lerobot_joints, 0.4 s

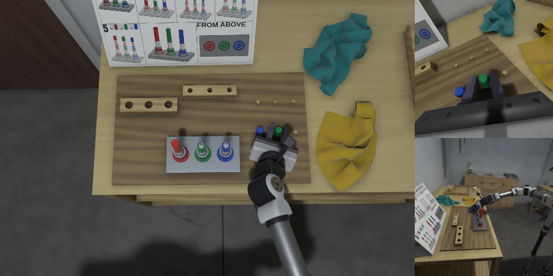R joints 88 88 -101 102 -139 41 60, 810 -361 32, 76 -28 -59, -34 -94 0, 26. Torso joints 545. Base. Camera 573 -183 1001, 23 1 -97, -3 -100 -2
{"j1.pos": 87.6, "j2.pos": 88.3, "j3.pos": -100.6, "j4.pos": 102.3, "j5.pos": -139.3, "j6.pos": 41.2, "j7.pos": 59.7, "grip.pos": 23, "t1.pos": 544.6, "forward.pos": 0.0, "left.pos": 0.0, "turn_left.pos": 0.0}

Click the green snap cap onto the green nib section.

{"j1.pos": 87.7, "j2.pos": 88.5, "j3.pos": -100.5, "j4.pos": 102.4, "j5.pos": -139.1, "j6.pos": 41.3, "j7.pos": 59.6, "grip.pos": 0, "t1.pos": 544.6, "forward.pos": -0.1, "left.pos": 0.0, "turn_left.pos": 0.0}
